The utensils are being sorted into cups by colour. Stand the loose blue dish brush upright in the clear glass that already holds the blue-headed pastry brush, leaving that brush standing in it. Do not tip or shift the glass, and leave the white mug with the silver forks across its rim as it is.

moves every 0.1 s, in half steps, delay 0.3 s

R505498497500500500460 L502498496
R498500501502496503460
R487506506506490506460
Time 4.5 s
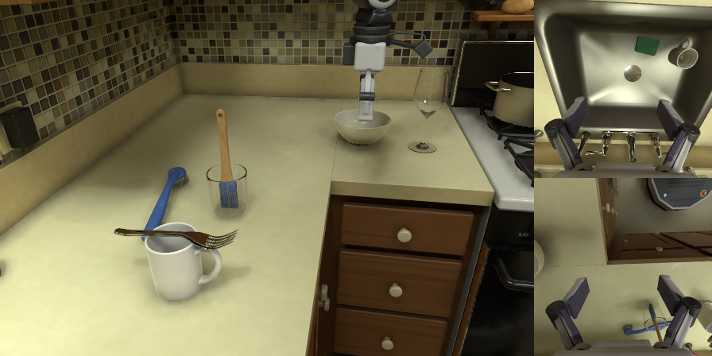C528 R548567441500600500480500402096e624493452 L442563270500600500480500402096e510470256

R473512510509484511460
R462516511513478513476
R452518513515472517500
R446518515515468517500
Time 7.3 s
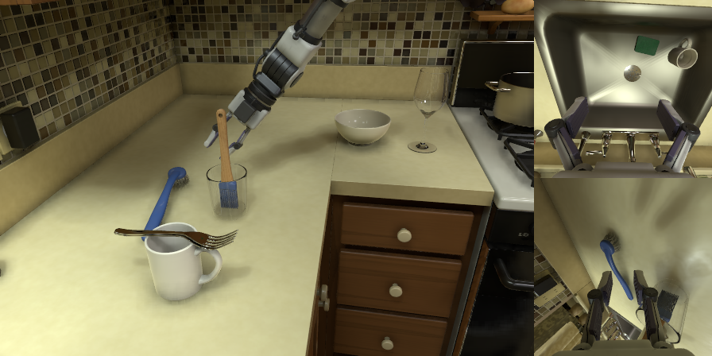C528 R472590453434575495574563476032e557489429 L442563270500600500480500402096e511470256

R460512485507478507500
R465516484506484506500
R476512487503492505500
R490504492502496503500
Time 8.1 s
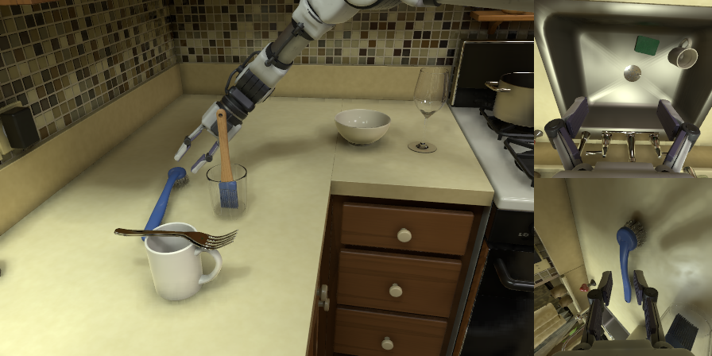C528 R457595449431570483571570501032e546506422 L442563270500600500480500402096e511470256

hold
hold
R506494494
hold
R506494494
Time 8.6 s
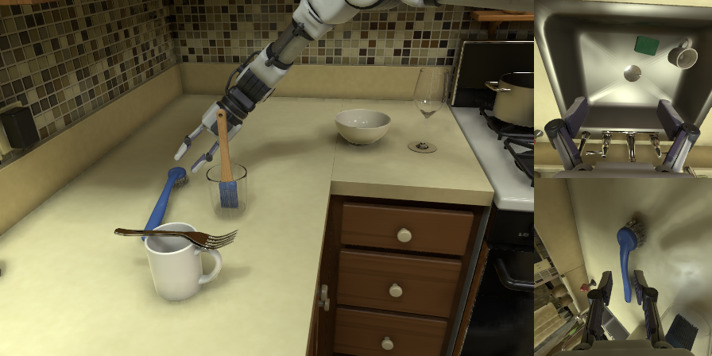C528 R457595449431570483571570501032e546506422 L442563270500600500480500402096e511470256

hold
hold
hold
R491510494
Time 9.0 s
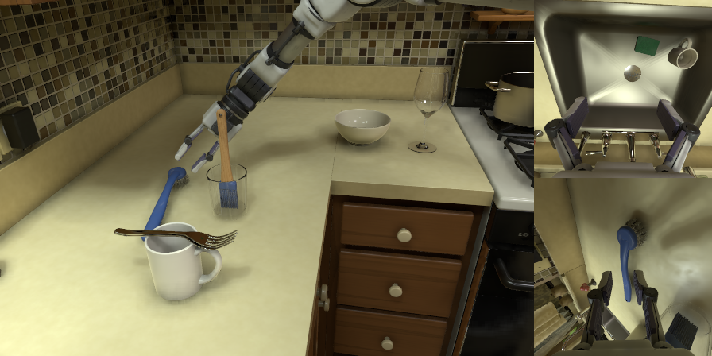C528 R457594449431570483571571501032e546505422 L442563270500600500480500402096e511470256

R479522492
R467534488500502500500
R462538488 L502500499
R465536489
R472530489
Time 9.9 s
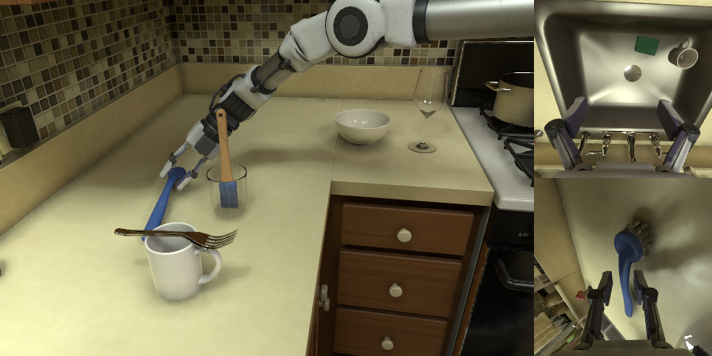C528 R448604447431570484571570500032e541524416 L442563270500600500480500402096e511470256

hold
hold
hold
hold
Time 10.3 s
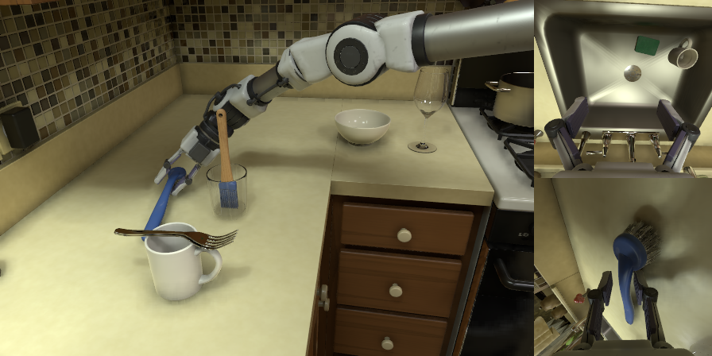C528 R445607446431570484571570500032e541532414 L442563270500600500480500402096e511470256

R507494493
R509494492
R510492494
hold
hold
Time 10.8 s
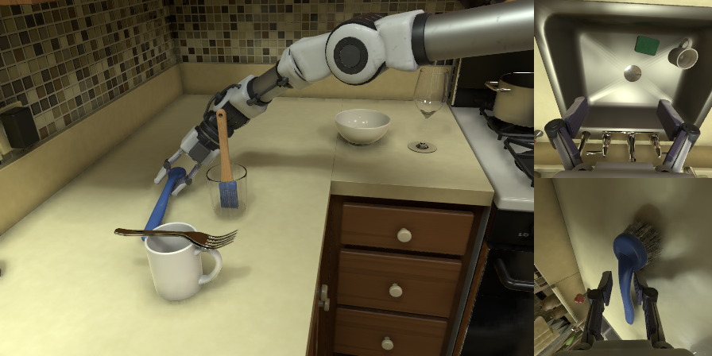C528 R445607446431570484571570500032e541531414 L442563270500600500480500402096e511470256

R506496494
hold
R506496494502500499468
hold
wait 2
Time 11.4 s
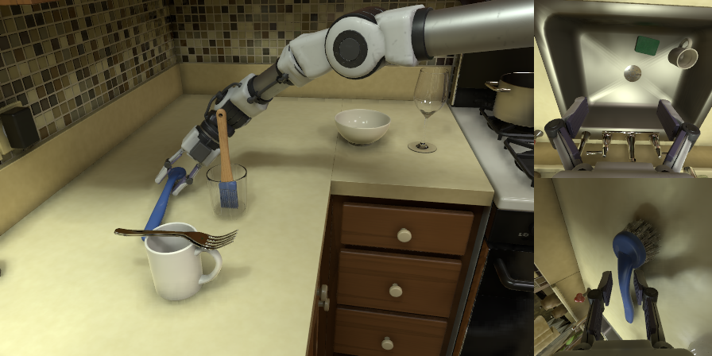C528 R446606446431570484571570500032e540529414 L442563270500600500480500402096e511470256

R507488496
R508470502503500501500
R508446509508500502500
R507422515515500502500
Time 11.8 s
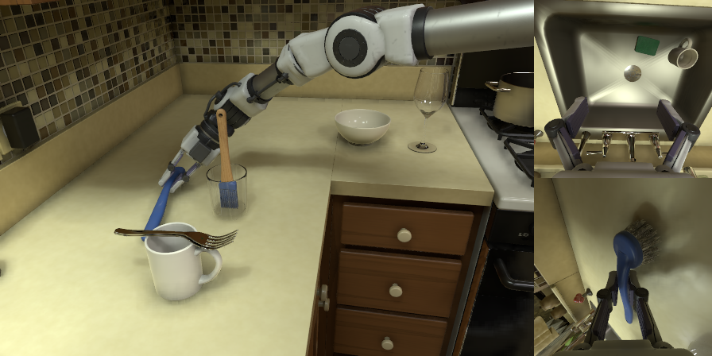C528 R446606446431571485571570501013e540529414 L442563270500600500480500402096e511470256

R507406515523498503500
R505392511530498503500
R505390504536498501500
R504392495539498499500
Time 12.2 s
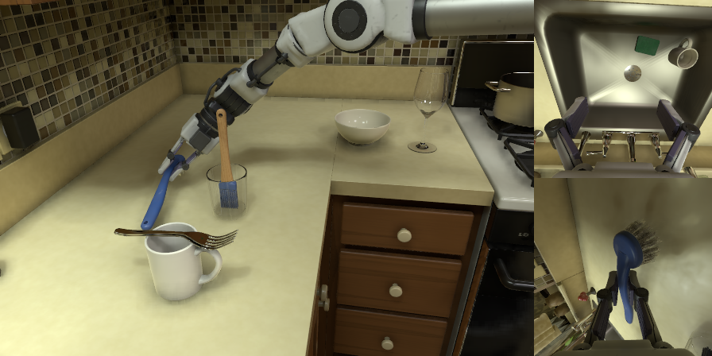C528 R446598448430570488570571505013e540517416 L442563270500600500480500402096e511470256

R508398486539498499500
R511406477539500499500
R513414468539500499500
R517420459541502498500
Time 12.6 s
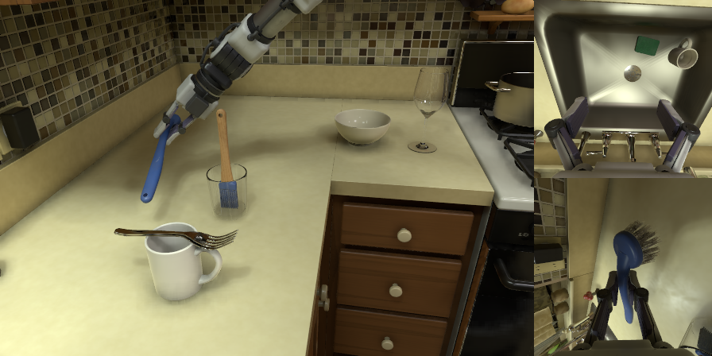C528 R446577450429570504569569522013e543494416 L443563270500600500480500402096e511470256

R522426451541502498500
R528436446541502498500
R533444442539502499500
R535452443538504498500
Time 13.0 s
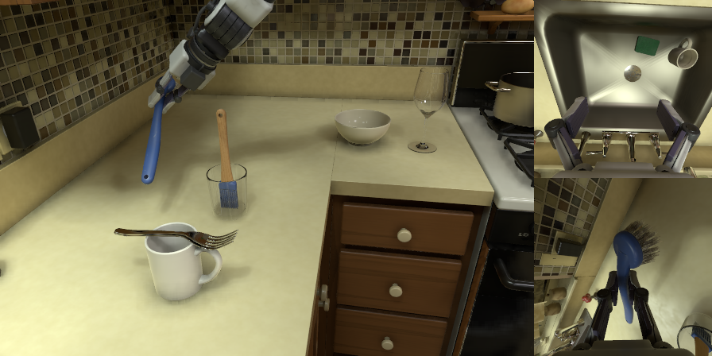C528 R448559446430567523570559540013e546475409 L443563270500600500480500402096e511470256

R537456442540504496500
R540462443540504496500
R544468442540504496500
R545476444540504496500
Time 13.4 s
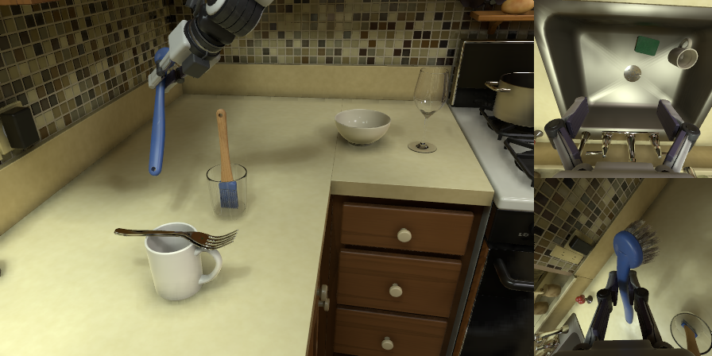C528 R453547435431559542571546553013e549461398 L442563270500600500480500402096e511470256

R548482445540502496500
R549488446540502496500
R550492451539502495500
R548498456536500494500
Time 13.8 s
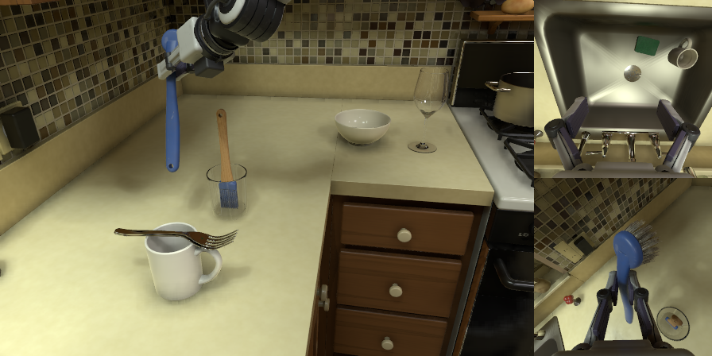C528 R461540424433547558573528562013e548454383 L442563270500600500480500402096e511470256

R542504462532500495500
R538508470527500495500
R531512478523500495500
R525516487517498497500
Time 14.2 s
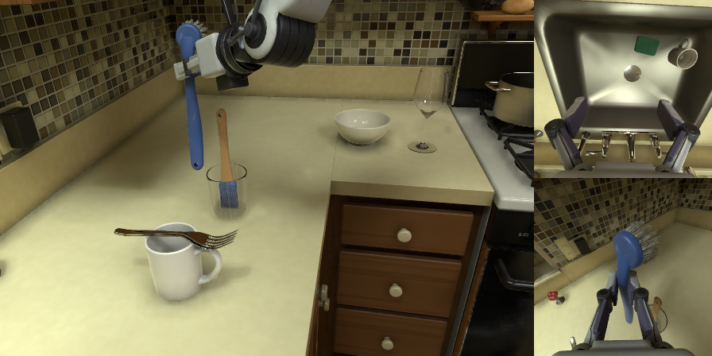C528 R471538414435531569574508567013e546453367 L442563270500600500480500402096e511470256

R518516496512498497500
hold
R504502500
hold
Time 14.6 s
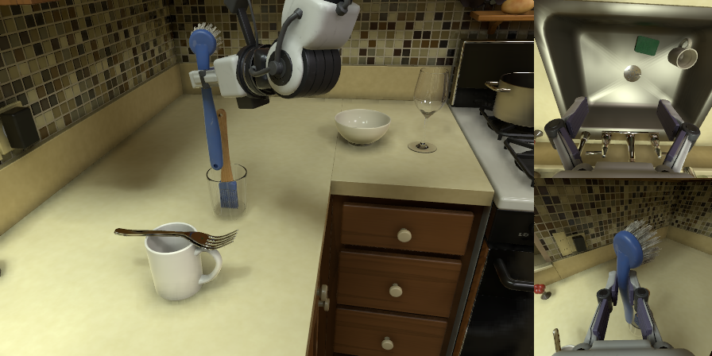C528 R477540410435523573574496567013e543456359 L442563270500600500480500402096e511470256

R503498498
hold
hold
R501500502
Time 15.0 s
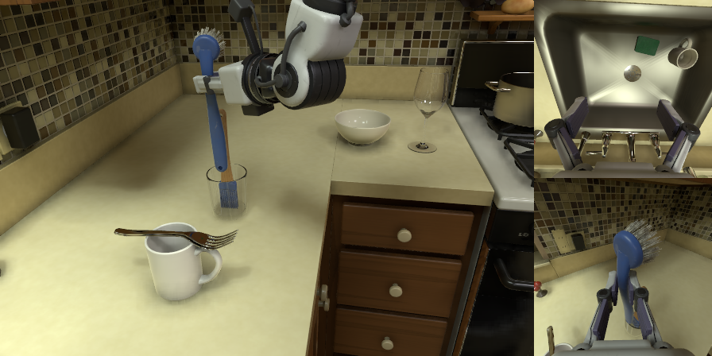C528 R478542410435521573573493568013e542457359 L442563270500600500480500402096e511470256

R500502504
R499502506
hold
hold
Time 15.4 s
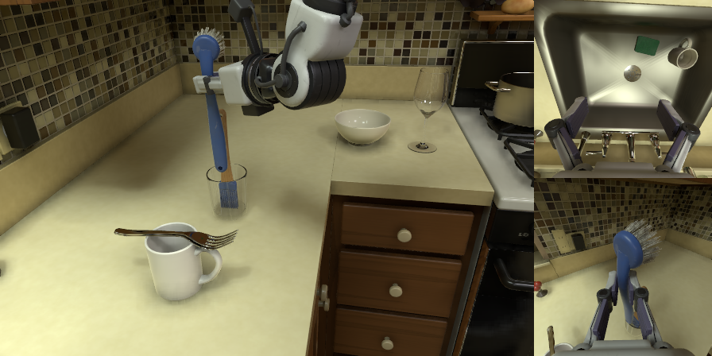C528 R478542410435521573573493568013e542457359 L442563270500600500480500402096e511470256

R504498500
hold
R504498502
R505504511499498503500
R506514522499496503500
R509532525498492504500
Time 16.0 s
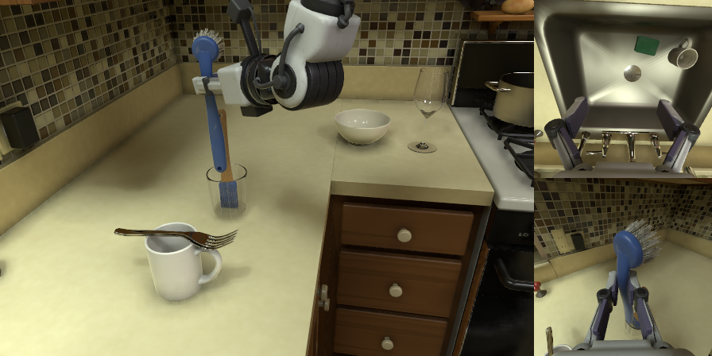C528 R478543410435521573573493568013e542458360 L442563270500600500480500402096e511470256

R507546524497490507500
R505554516497492507500
R504558507499496503500
R503558498
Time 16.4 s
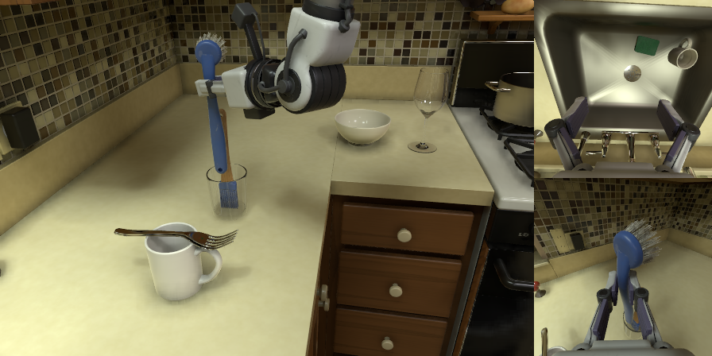C528 R479546414433520571572494570013e540460367 L442563270500600500480500402096e511470256

R504556495
R503550493503500501500
R504542495
R502530496
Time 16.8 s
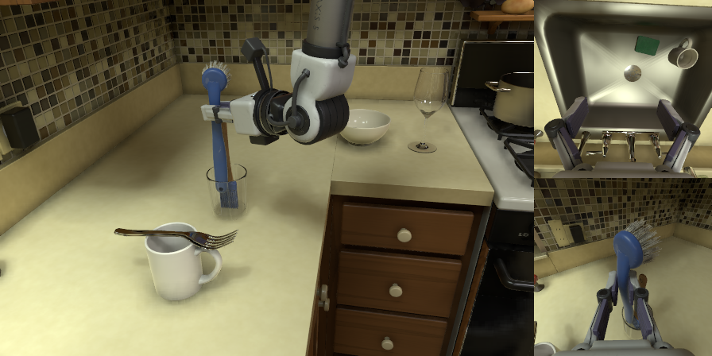C528 R479557416430519568569497572013e535470374 L442563270500600500480500402096e511470256

R502520496
R502512496
hold
hold
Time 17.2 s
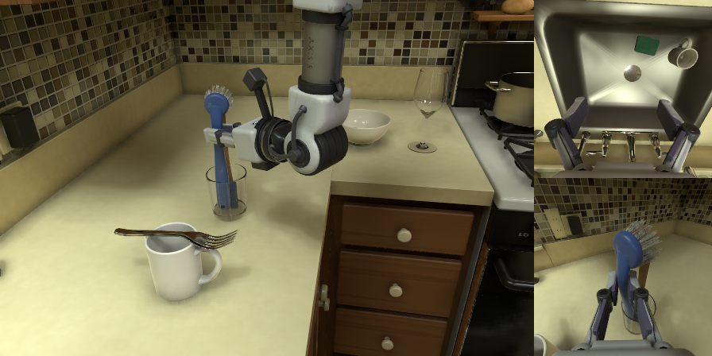C528 R479566415430518569569496572013e530479374 L442563270500600500480500402096e511470256

hold
hold
hold
R503496498
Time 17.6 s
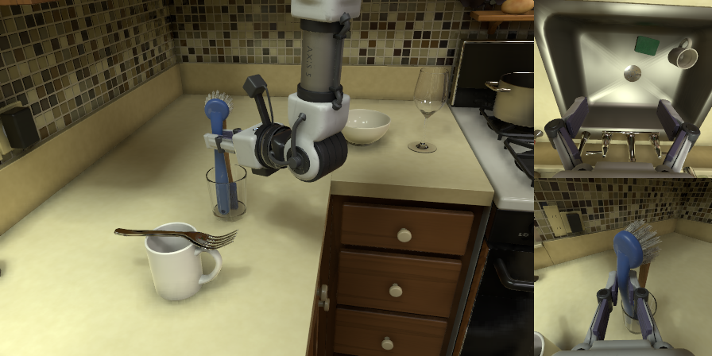C528 R479568415430518569569496572013e530480374 L442563270500600500480500402096e511470256

hold
hold
hold
R502498499500500500537
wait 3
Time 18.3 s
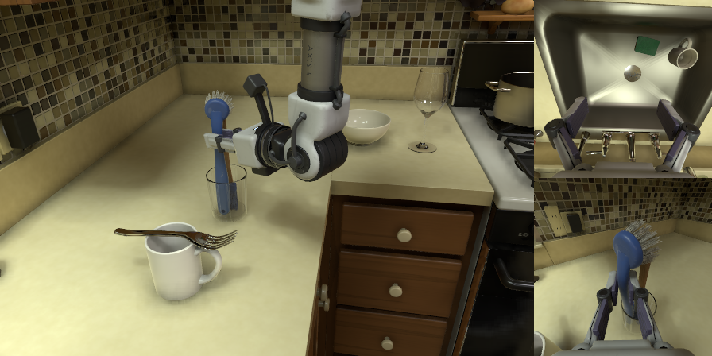C528 R479568415430518569569496572013e530480373 L442563270500600500480500402096e511470256

hold
hold
hold
hold
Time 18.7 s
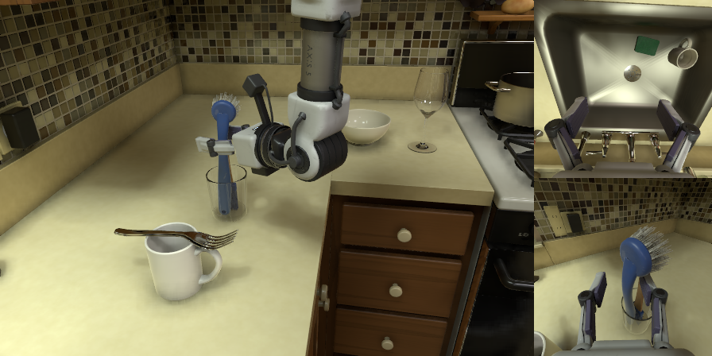C528 R479568415430518569569496572050e530480373 L442563270500600500480500402096e511470256

hold
hold
hold
R501510502500500500470
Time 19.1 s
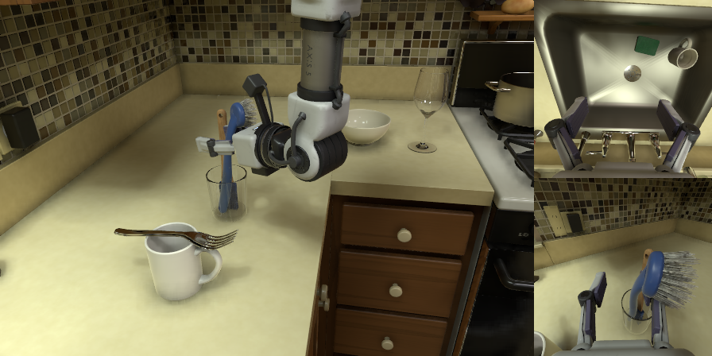C528 R479568415430518569569496572050e530480373 L442563270500600500480500402096e511470256

R499520503
R499518503
hold
hold
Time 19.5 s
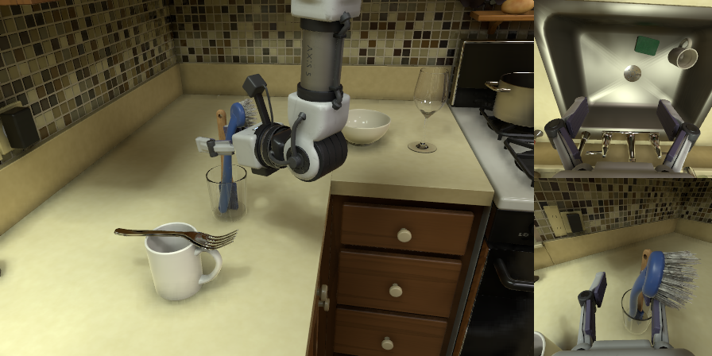C528 R479569415430518569569496572049e530481374 L442563270500600500480500402096e511470256

hold
R503498501
R503498501
hold
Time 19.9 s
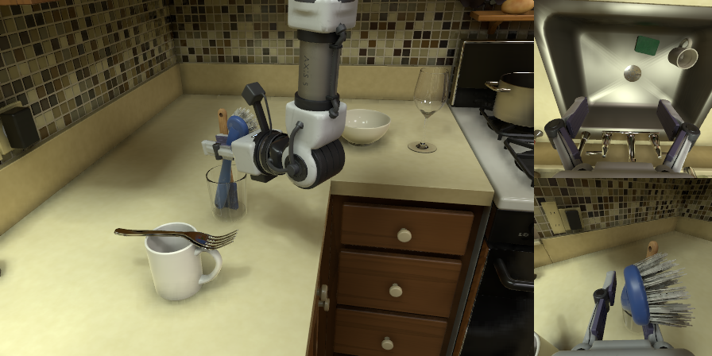C528 R478571415430518569569496572020e529483374 L442563270500600500480500402096e511470256

hold
hold
hold
hold
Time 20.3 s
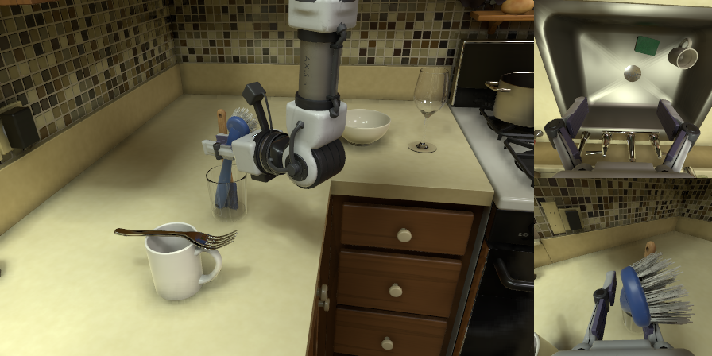C528 R479571415430518569569496572020e529483374 L442563270500600500480500402096e511470256

R502498499500500500480
hold
hold
hold
R504498500
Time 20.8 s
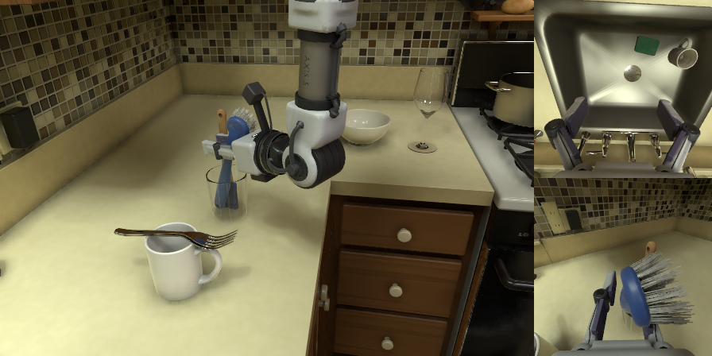C528 R478571415430518569569496572018e529483374 L442563270500600500480500402096e511470256

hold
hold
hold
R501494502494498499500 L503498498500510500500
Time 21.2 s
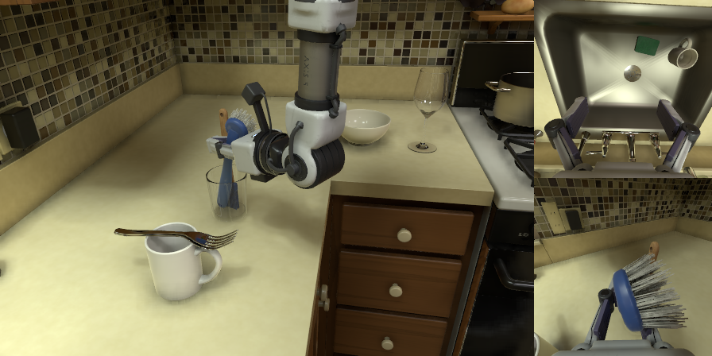C528 R478571415430518569569496572007e529483374 L442563270500600500480500402096e511470256

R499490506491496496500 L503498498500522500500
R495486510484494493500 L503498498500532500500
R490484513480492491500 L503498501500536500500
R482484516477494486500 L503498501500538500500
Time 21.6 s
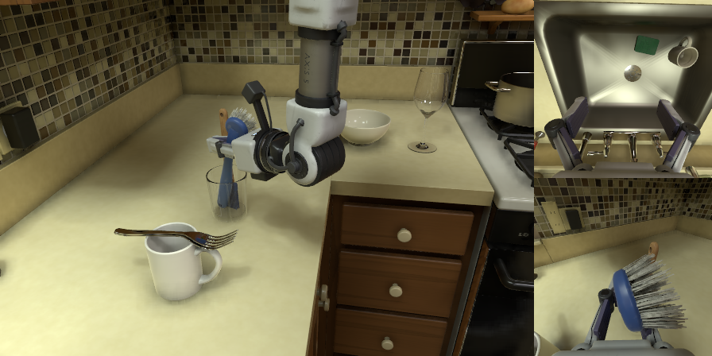C528 R478571416429520568569497573007e529483375 L442563270500600500476500403096e511470256

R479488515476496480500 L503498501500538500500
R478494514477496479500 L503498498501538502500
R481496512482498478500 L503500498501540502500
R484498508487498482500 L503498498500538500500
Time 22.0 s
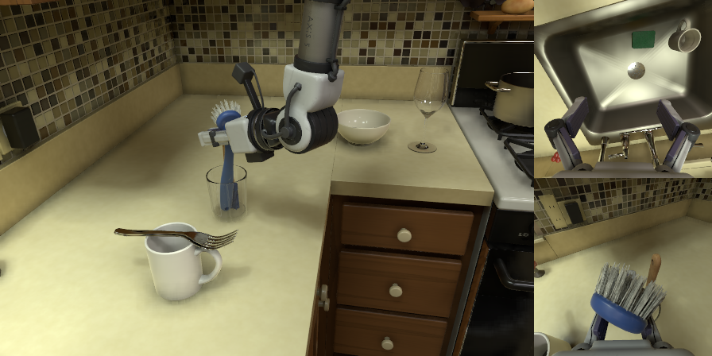C528 R475568419429534561566502576012e534475381 L442563270500600500453500412096e511470256

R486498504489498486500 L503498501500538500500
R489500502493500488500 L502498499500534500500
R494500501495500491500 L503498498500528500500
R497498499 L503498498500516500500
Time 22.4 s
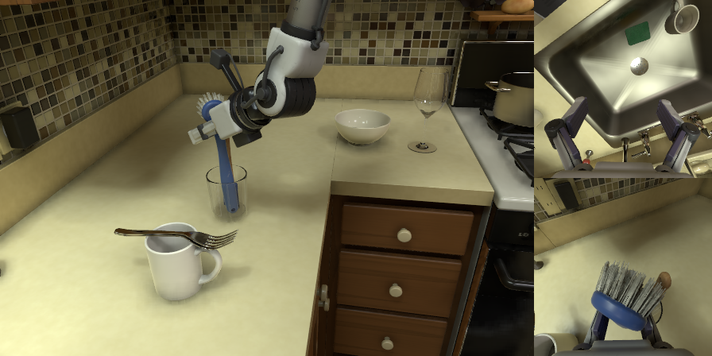C528 R471568421434551555565502576012e538468385 L442563270500600500431500428096e511470256

R502498499499500498500
hold
hold
hold
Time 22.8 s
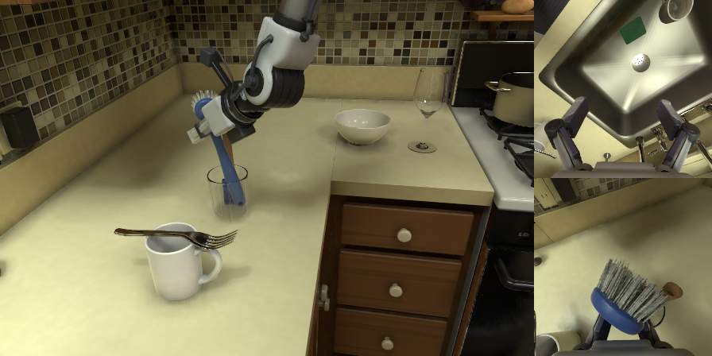C528 R469569421436556553565501576000e539467386 L442563270500600500420500441096e511470256

hold
L503498498
L506498499
hold
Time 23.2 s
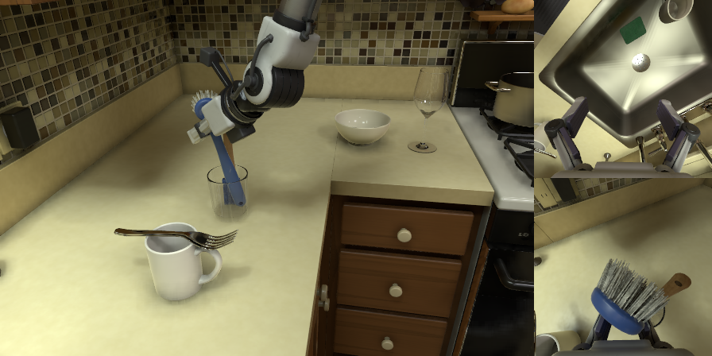C528 R469569421436556553565501576000e539467386 L442563270500600500420500440096e511470256

hold
L503498498
hold
hold
